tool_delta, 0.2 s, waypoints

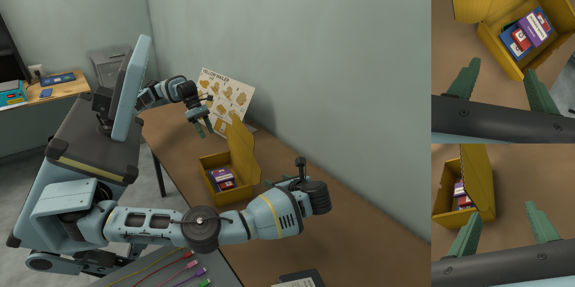R 193 619 632, -29 49 82, 94 -1 33, 60. L -54 623 941, 40 80 -45, -51 -21 -83, 60. Base. Camera 783, -2 59 81, 100 3 0

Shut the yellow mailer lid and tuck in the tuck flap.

R500500500 L492474481487513522500 B500500500
